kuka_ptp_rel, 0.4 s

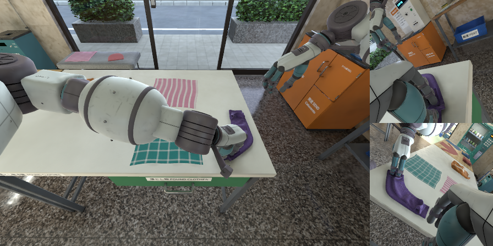R joints 126 63 -90 84 126 -80 -73, 742 -377 937, 0 1 -100, -3 100 1, 31, tips 21 32 153, 30 83 155, 6 84 154. L joints 120 28 -102 133 37 -58 66, 510 -154 822, 8 -11 -99, -58 80 -14, 10, tips 21 -43 152, 30 -72 154, 6 -75 154. Torso joints 329. Base. Head 0 48. Camera 244 0 1277, 67 0 -74, 0 -100 0

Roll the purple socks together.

R: PTP_REL {A1 0.03, A2 0.03, A3 0.00, A4 0.08, A5 -0.01, A6 0.01, A7 0.05}
L: PTP_REL {A1 -0.02, A2 -0.11, A3 0.04, A4 -0.07, A5 -0.01, A6 -0.04, A7 0.02}
L: GRIP(0.0)
L: SET_thumb({thumb_x 1.3, thumb_y -12.8, thumb_z -2.9})
L: SET_index({index_x 0.0, index_y 7.7, index_z -2.7})
L: SET_middle({middle_x 0.0, middle_y 4.5, middle_z -1.6})
